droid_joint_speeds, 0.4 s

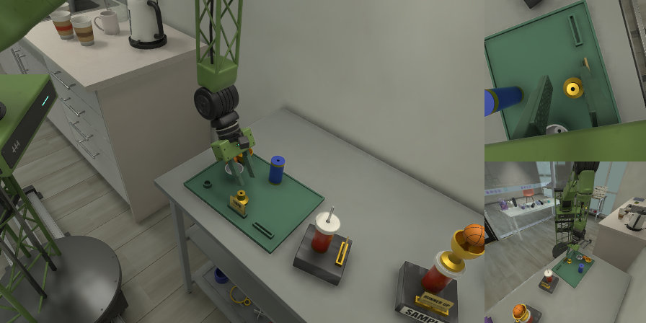R joints -2 53 129 -129 33 3, 746 -79 111, 33 -42 -85, -79 -62 0, 39. Torso joints 816. Base. Camera 643 -708 766, 10 73 -67, 99 -10 4

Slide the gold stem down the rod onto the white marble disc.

[-0.08, 0.04, 0.04, 0.05, 0.04, 0.10, 0.66, 0.000, 0.000, 0.000, 0.000]
